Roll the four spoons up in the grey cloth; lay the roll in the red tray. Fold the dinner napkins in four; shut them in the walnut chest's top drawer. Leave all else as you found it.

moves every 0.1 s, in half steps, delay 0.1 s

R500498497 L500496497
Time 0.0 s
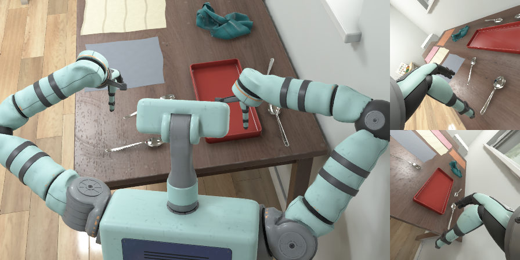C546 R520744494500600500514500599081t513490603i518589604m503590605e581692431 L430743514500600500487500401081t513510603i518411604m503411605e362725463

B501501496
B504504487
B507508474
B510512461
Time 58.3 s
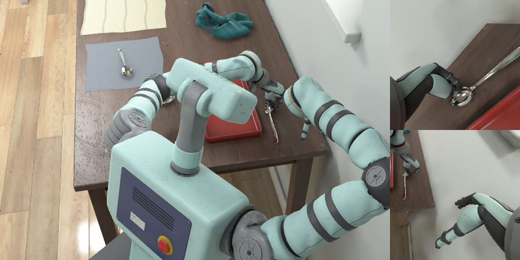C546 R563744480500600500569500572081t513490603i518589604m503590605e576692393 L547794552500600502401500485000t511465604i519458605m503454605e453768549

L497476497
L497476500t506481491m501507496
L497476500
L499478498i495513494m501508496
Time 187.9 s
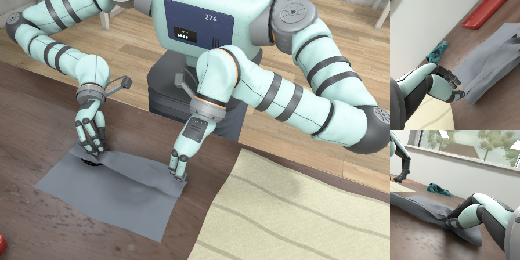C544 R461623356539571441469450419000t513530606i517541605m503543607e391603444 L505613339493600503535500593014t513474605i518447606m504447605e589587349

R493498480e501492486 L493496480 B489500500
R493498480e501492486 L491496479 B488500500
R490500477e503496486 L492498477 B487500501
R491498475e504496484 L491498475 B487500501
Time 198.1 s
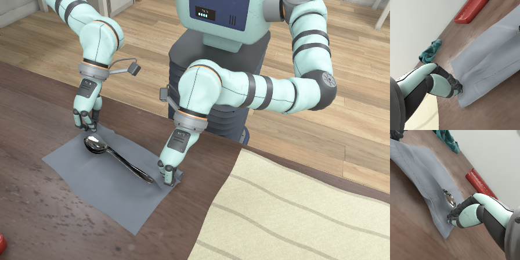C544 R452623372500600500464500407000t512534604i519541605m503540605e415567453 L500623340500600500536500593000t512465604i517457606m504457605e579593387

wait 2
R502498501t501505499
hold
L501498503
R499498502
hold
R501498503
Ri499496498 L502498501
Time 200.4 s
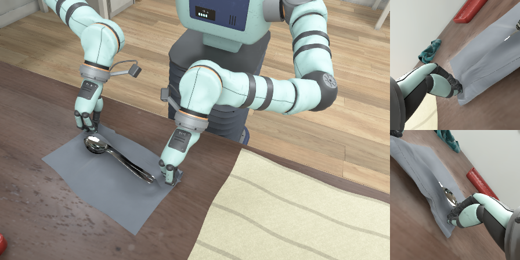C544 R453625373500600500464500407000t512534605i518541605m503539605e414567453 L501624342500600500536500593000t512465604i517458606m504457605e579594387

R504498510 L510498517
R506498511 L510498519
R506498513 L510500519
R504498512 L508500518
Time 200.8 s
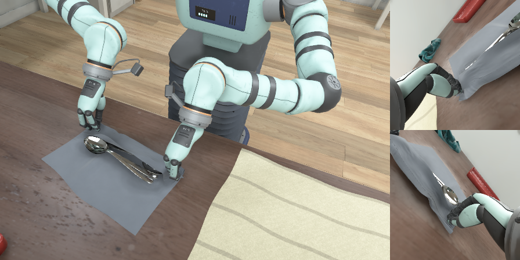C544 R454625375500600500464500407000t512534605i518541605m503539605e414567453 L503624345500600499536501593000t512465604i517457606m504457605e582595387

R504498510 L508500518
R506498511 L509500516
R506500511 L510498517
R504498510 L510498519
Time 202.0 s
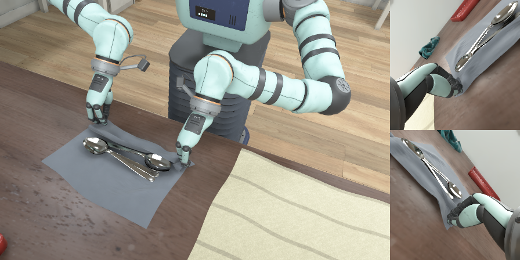C544 R456626381500600500464500407000t512534605i518541605m503539605e412567455 L508626356500600499536501593000t512465604i517457606m504457605e589597388

R504498510 L508500518
R504498510 L509500516
R505500509 L507500514
L504500510
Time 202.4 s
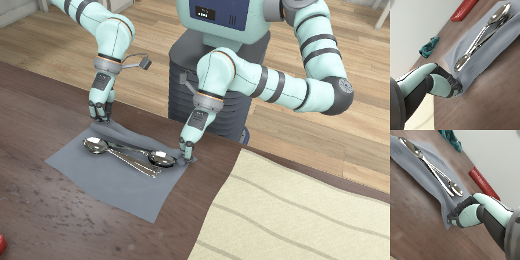C544 R457626383500600500464500407000t512534605i518541605m503539605e412567456 L509626359500600499536501593000t512465604i517457606m504457605e591598388

R503498503
R501498503
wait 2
R501498503 L503500503
R502498505 L504500506
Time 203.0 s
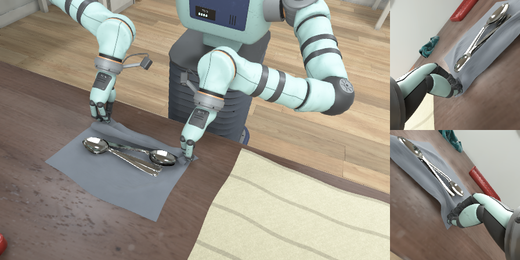C544 R457626384500600500464500407000t512534605i518541605m503539605e412567456 L510626360500600500536501593000t512465604i517457606m504457605e592598389

R503498510 L504500510
R506498513 L507498516
R507498516 L507498520
R506498517 L509498521
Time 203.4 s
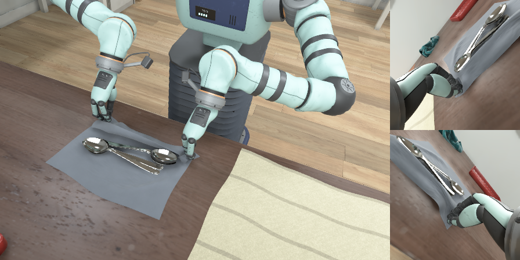C544 R458626385500600500464500407000t512535605i518541605m503539605e411567457 L511626362500600499536501593000t512465604i517457606m504457605e593598389

R506498517 L509498521
R507498516 L508500518
R507498516 L508500518
R506498517 L509498521
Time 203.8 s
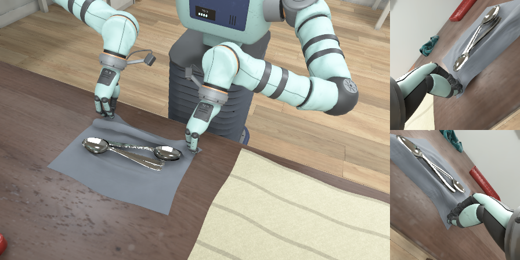C544 R459626388500600500464500407000t512535605i518541605m503539605e411567458 L512626366500600499536501593000t512465604i517457606m504457605e594598389

R506498517 L509500521
R506498517 L507500520
R506500517 L507498520
R507498516 L507498520
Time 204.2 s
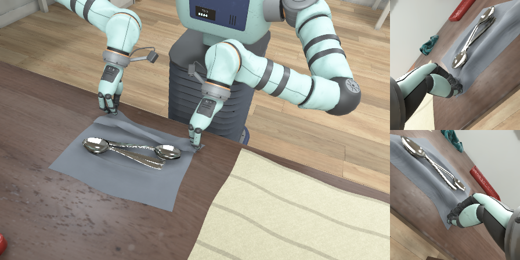C544 R460626392500600500464500407000t512535605i518541605m503539605e410566459 L514626370500600499536501593000t512465604i517457606m504457605e596598389

R507498516 L508498518
R506498517 L510498519
R506500517 L509498521
R507500516 L507498520
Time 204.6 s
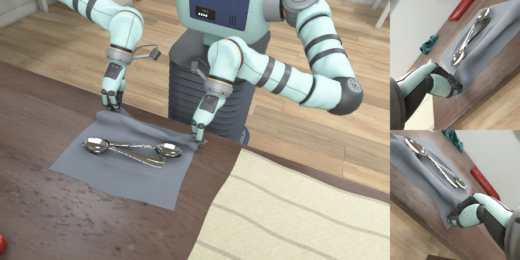C544 R462626395500600500464500407000t512535605i518541605m503539605e410566459 L516626373500600500536501593000t512464604i517457606m504457605e597598390

R506498517 L508498518
R504498517 L508498518
R505498515 L508498518
R504500512 L505500515
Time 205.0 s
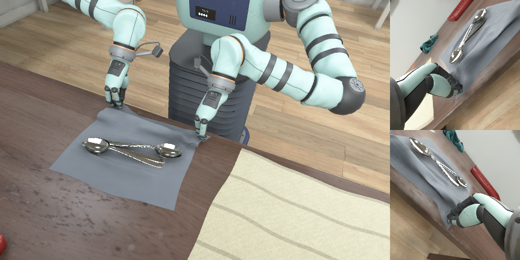C544 R463626398500600500464500407000t512535605i518541605m503539605e409566460 L517626377500600500536501593000t512464604i517457606m504457605e599597390

R503500508 L504500510
R502498505 L501498507
hold
hold
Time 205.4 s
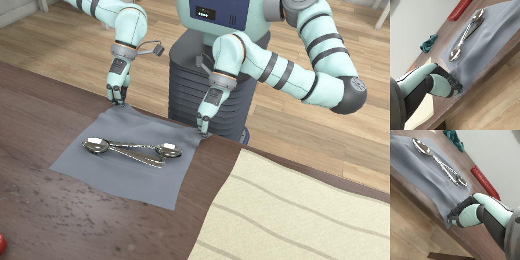C544 R463626400500600500464500407000t512535605i518541605m503539605e409566460 L518626379500600500536500593000t512464604i517458606m504457605e599597390

R501494498
R501486496t501499500i500501501m500505501
R503476493t500486501i501516503m499518502
R504470489t500475500i500524501m499530501
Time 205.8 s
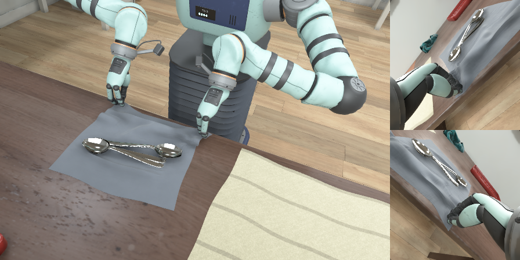C544 R463625400500600500464500407000t512535605i518542605m503540605e409565460 L518626379500600500536500593000t512464604i517458606m504457605e599597390

R504470484500498500500t500475500i500525500m500528500
R506472479t500483499i499518498m501517498
R509478473500496500500
R511484468499494502500
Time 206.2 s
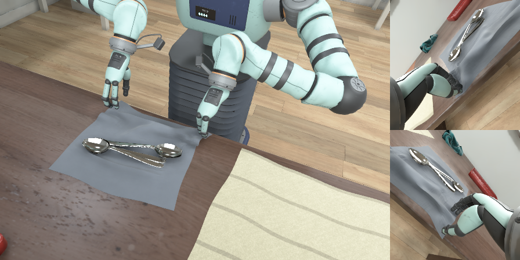C544 R464619396500600500465500406046t512510605i519567606m503570606e411562459 L518626379500600500536500593000t512464604i517458606m504457605e599597390

R513486467497494501500
R513488467498494499500
R511488466500494500500
R511488466500494500500
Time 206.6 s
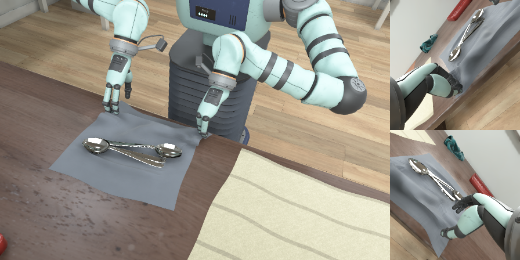C544 R467617388500600500469500405051t512507605i518571605m504571605e414562454 L518626379500600500536500593000t512464604i517458606m504457605e599597390

R511488466498494499500
R511488466498494499500
R511488466500494500500
R513488467500494500500
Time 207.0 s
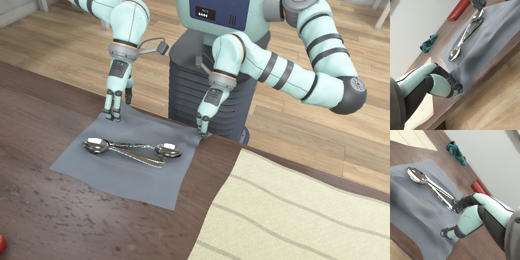C544 R469615380500600500474500403052t512507605i518571605m504571605e417563450 L518626379500600500536500593000t512464604i517458606m504457605e599597390

R513488468498494499500
R511488468498494499500
R513494467498494499500
R515500467499494502500
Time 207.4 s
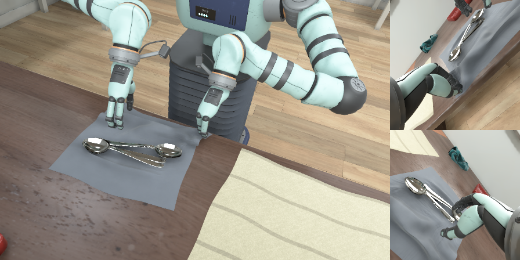C544 R472613372500600500478500402052t512507605i518571605m504571605e421563446 L518626379500600500536500593000t512464604i517458606m504457605e599597390

R516506470499494502500
R516508470498494499500
R516512472498494499500
R514514475498494499500
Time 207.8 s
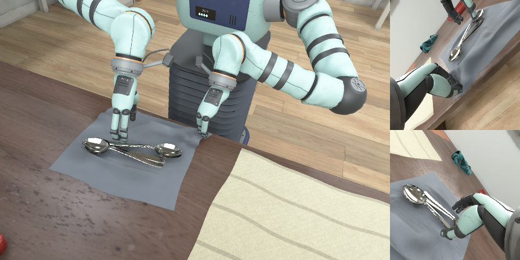C544 R475614364500600500483500401052t512507605i518571605m504571605e426566441 L518626379500600500536500593000t512464604i517458606m504457605e599597390

R512518481
R509524488500498500500
R504528495
R500528500
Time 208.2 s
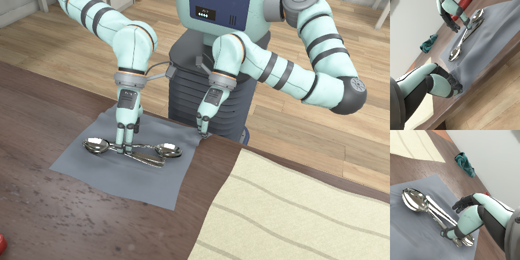C544 R478619360500600500486500401052t512507605i518571605m504571605e430570438 L518626379500600500536500593000t512464604i517458606m504457605e599597390

R499522502
R499514502
R501504503
hold
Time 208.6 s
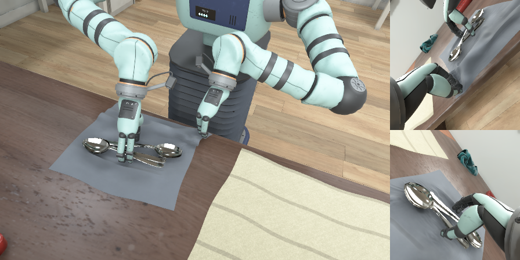C544 R477625359500600500486500401052t512507605i518571605m504571605e431573438 L518626379500600500536500593000t512464604i517458606m504457605e599597390

hold
R499498502
Rt500503500i500497500m500497500
Rt500505500i500495500m500495500
Rt500505500
Rt500505500i500495500m500495500
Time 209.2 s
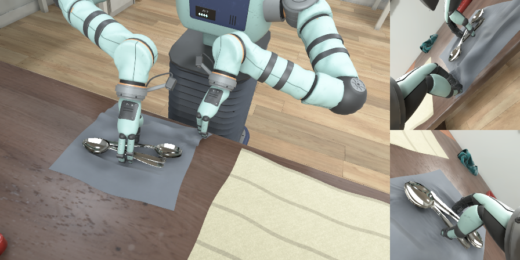C544 R478625359500600500486500401047t512509605i518569605m504569605e431573438 L518626379500600500536500593000t512464604i517458606m504457605e599597390

Rt500504500i500495500m500495500
Rt500504500i500495500m500495500
Rt500504500i500495500m500495500
Rt500504500i500499500m500495500
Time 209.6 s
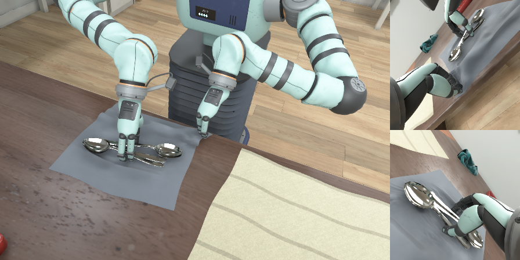C544 R478625359500600500486500401036t513514605i518563605m504563605e431573438 L518626379500600500536500593000t512464604i517458606m504457605e599597390

Rt500504500m500495500
Rt500505500m500495500
Rt500499500m500495500
Rt500503500i500497500m499500500
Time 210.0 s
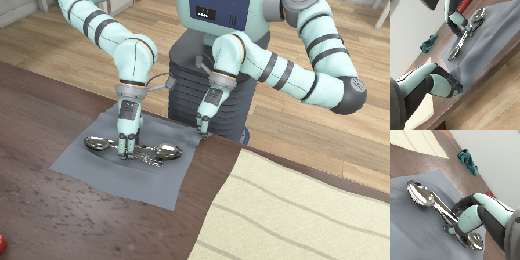C544 R478625359500600500486500401030t513518605i518562605m504558605e431573438 L518626379500600500536500593000t512464604i517458606m504457605e599597390

Rt501507498i499495499m500500499
Rt501512498i499493499m500499499
Rt501510498i500494499
Rt500508498i500494499m500497499
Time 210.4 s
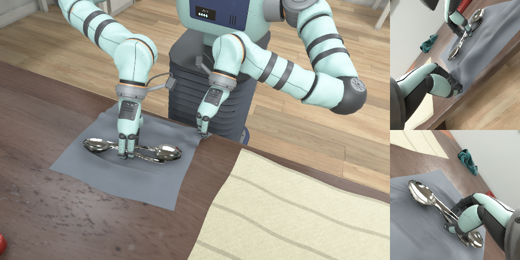C544 R478625359500600500486500401022t513523604i517558605m503556605e431573438 L518626379500600500536500593000t512464604i517458606m504457605e599597390

Ri500494499m500496500
Rt500504499i500495499m500497500
Ri500495499m500497500
Rt500505499i500495499
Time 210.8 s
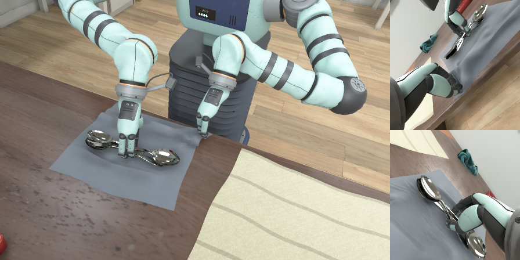C544 R478625359500600500486500401013t514528603i517554604m503553605e431573438 L518626379500600500536500593000t512464604i517458606m504457605e599597390

Rm500497499
Rt499506499
Ri500495499
Rt499507499
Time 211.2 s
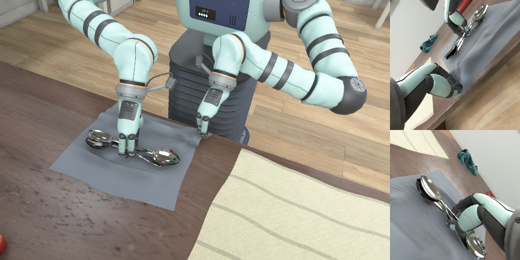C544 R478625359500600500486500401013t514527603i518553604m503552604e431573438 L518626379500600500536500593000t512464604i517458606m504457605e599597390

Rt500507498m500497499
Ri500494498m500496499
Rt500507498
hold
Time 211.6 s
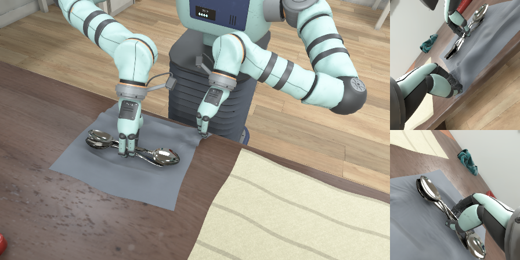C544 R478625359500600500486500401012t513528604i518553605m503552604e431573438 L518626379500600500536500593000t512464604i517458606m504457605e599597390

Rt499508498i500495499
hold
hold
hold
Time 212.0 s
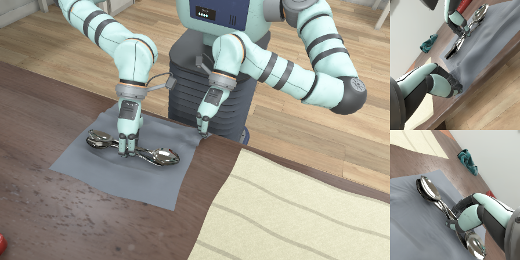C544 R478625359500600500486500401012t513528604i518552605m503551605e431573438 L518626379500600500536500593000t512464604i517458606m504457605e599597390

hold
hold
hold
hold
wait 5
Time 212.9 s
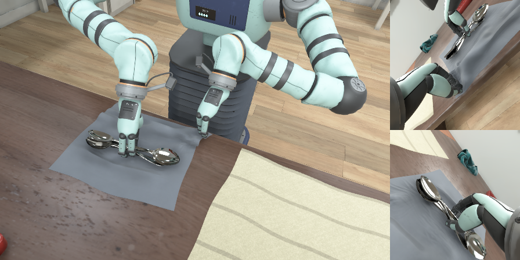C544 R478625359500600500486500401012t513528604i518552605m503551605e431573438 L518626379500600500536500593000t512464604i517458606m504457605e599597390

hold
hold
Rm500496499
hold
Rt499507498
Rm501496498
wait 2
Rt499508498
Ri499496499
hold
R499500502
R499502502
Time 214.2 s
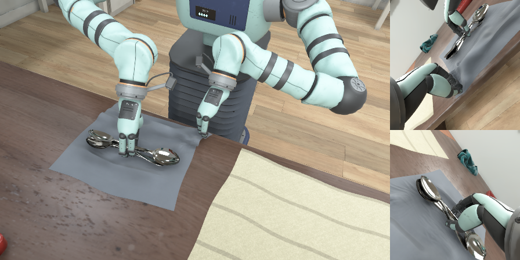C544 R478625359500600500486500401012t513527604i517552605m504551604e431573438 L518626379500600500536500593000t512464604i517458606m504457605e599597390

hold
hold
R501502503
hold
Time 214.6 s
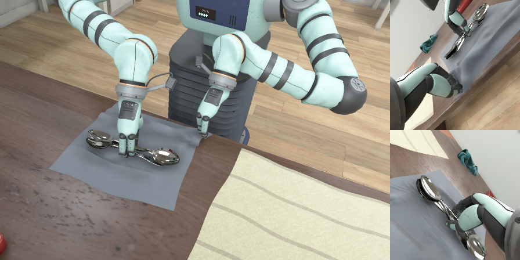C544 R478625359500600500486500401012t513527604i517552605m504551604e431573438 L518626379500600500536500593000t512464604i517458605m504457605e599597390

hold
hold
hold
hold
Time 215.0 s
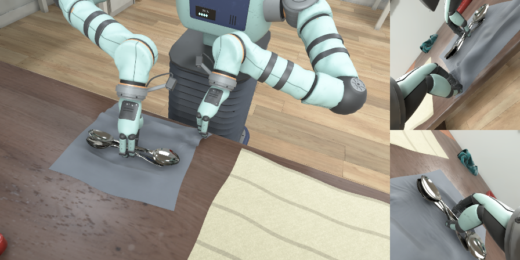C544 R478625359500600500486500401012t513527604i517552605m504551604e431573438 L518626379500600500536500593000t512464604i517458605m504457605e599597390

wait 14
Rm500496498
hold
hold
hold
hold
hold
hold
hold
hold
Ri501496499
hold
hold
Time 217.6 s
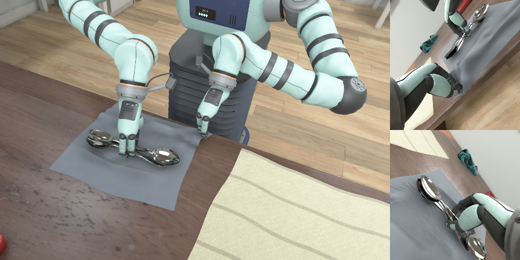C544 R478625359500600500486500401012t513527604i518552605m504551604e431573438 L518626379500600500536500593000t512464604i517458605m504457605e599597390

hold
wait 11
Rt500508498
hold
Rt500508497
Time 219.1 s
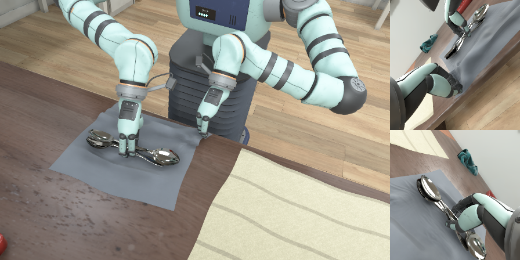C544 R478625359500600500486500401012t513527604i518552605m504551604e431573438 L518626379500600500536500593000t512464604i517458605m504457605e599597390

hold
hold
hold
R499500502
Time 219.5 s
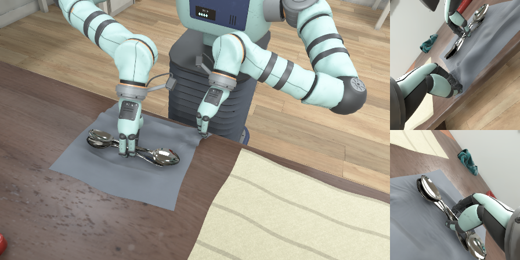C544 R478625359500600500486500401012t513527604i518552605m504551604e431573438 L518626379500600500536500593000t512464604i517458605m504457605e599597390

hold
hold
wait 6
Rt500508498
hold
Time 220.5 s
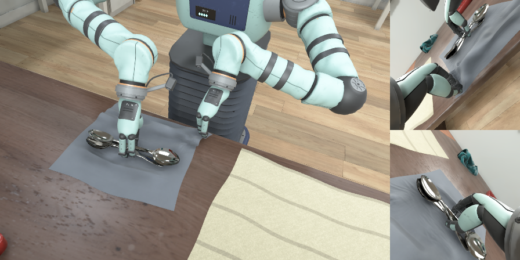C544 R478625359500600500486500401012t513527604i518552605m504551604e431573438 L518626379500600500536500593000t512464604i517458605m504457605e599597390

R501498503
R500494504
R500490504
R502488505t499508498i499496499
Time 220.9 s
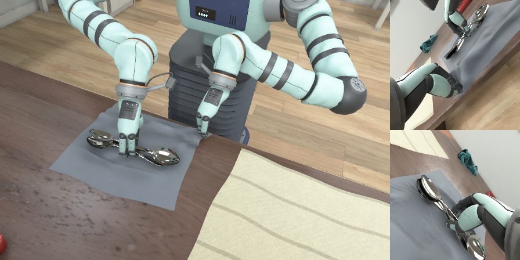C544 R478625360500600500486500401012t514527604i518552605m504550604e430573438 L518626379500600500536500593000t512464604i517458605m504457605e599597390

R501490507m500496499
R503492510i499497499m500496499
R503494510i500496499m500498500
R504496512500502500500
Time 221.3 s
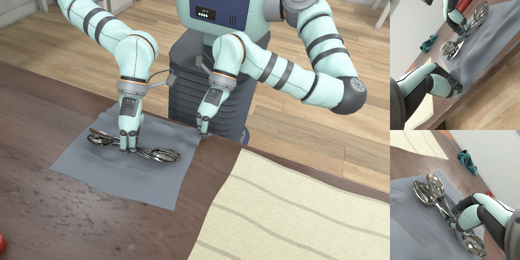C544 R478623361500600500486500401004t513532603i517550604m504547603e430572438 L518626379500600500536500593000t512464604i517458605m504457605e599597390

R504496512i500496499
R504496512t500504499m500498500
R504498512
R504498512500502500500t501504499
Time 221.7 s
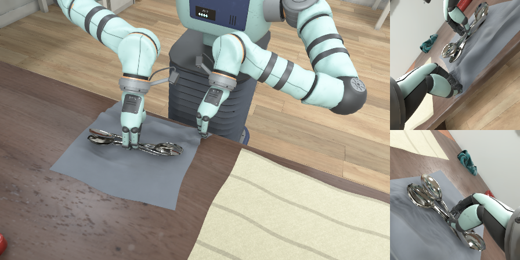C544 R479623363500600500485500401003t512532603i518549604m504547604e429572439 L518626379500600500536500593000t512464604i517458605m504457605e599597390

R504498512i500496499m500497499
R504498512
R504498512500502500500
R503498514
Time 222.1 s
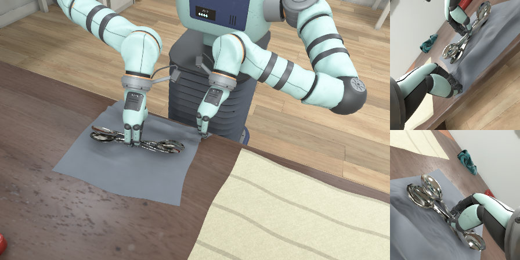C544 R480623365500600500484500401003t513532603i518549605m504546604e429571439 L518626379500600500536500593000t512464604i517458605m504457605e599597390

R503498514m500497499
R504498512
R504498512500502500500t500505499e501496498
R504500510m500497498e501496498
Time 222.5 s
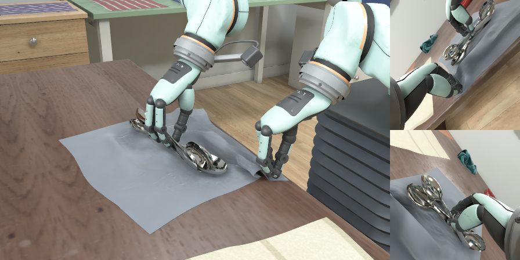C526 R492565378500600500423500436003t513532603i518549605m504546604e500512467 L528568363500600500588500547000t512464604i517458605m504457605e596539317

R508504504
R508508504t501505499m500496498
R506508504
R505510502t501504499
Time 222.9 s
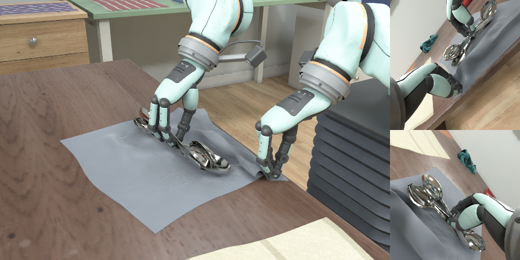C526 R493565379499600500422499437002t513533603i518549605m504547604e500511467 L528568363500600500588500547000t512464604i517458605m504457605e596539317

hold
hold
L499496498503500501500
R503508503 L499492496508500504500
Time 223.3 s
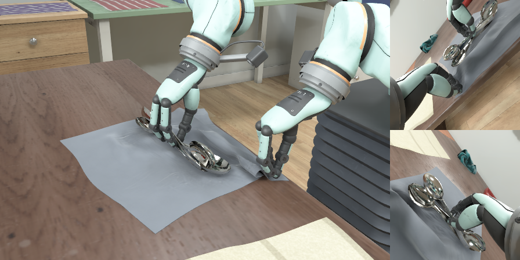C526 R493565379499600500422499437002t513533603i518549605m503547604e500511467 L528568363500600500588500547000t512464604i517458605m504457605e596539317

L498486494513498506500
R503506501 L497482492516498509500
R503504501 L497480492519500510500
Rm500495498 L497478492521500512500
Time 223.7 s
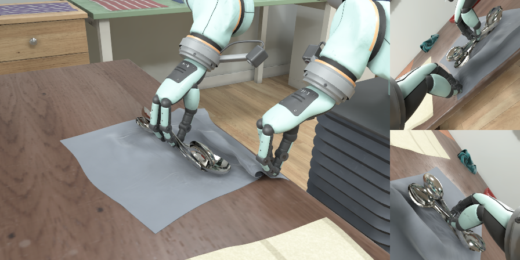C526 R493565379499600500422500437002t513533603i518549605m503547604e500511467 L527566361495600509588500548000t512464604i517458605m504457605e600539315

R503502501 L497478491521500512500
R503500503 L497480491521500512500
L492480490520500510500
R503498501 L486480490518500509500
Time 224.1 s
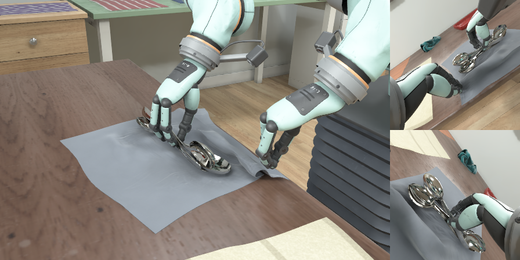C526 R493565379500600500422500437002t513533603i518549605m503546604e500511468 L526561360487596525588500547000t512464604i517458605m504457605e607541313

L477480489515500507500
Ri500495499 L468482488511500507500t501496499i500503499
L464484487509500507500
Rt500505498 L462484488508500506500
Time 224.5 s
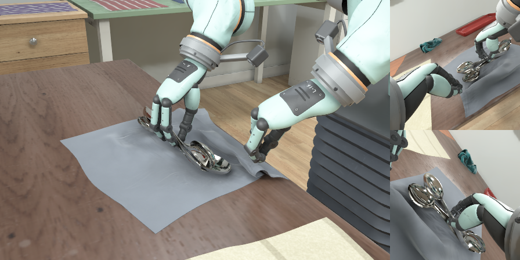C526 R494565379500600500422500437002t513532604i518549605m503546604e500511467 L521558357482592536588499547000t511464604i517458605m504457605e608542313

Rt500506498i499495498m501495498 L459484487508500506500i500502499
L459484487508498506500
L459484487508498506500t501497499
Rm500496498 L460486489508500506500
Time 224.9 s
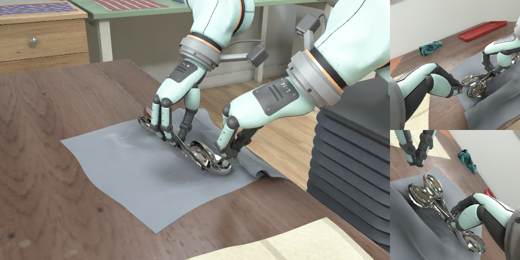C526 R494565379500600500422500437002t513532604i518548605m504545604e500511467 L511554354478588542588499547000t511464604i518459605m504457605e604543315

L461490490506500504500
L459496493t501496498
L459504497
L458508500i501500500
